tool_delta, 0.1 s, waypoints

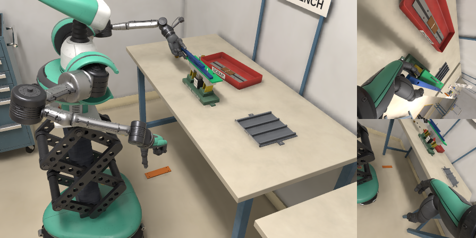R -80 838 916, 1 100 0, 44 0 90, 66, tips 15 6 124, 24 87 126, 6 87 126, -10 40 66, -21 39 60. L 59 735 1640, 41 0 -91, -35 -92 -15, 36, tips 15 -22 124, 23 -73 126, 6 -73 125, -10 -40 66, -22 -39 60. Base. Camera 1750, 1 58 81, 100 -2 0

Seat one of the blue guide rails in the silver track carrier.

R500500500500500500501t500499500i501500500m500500500r500500499l500500500 L500501500500499485501t500500500i500499500m500500500r500500500l500500500 B500500500
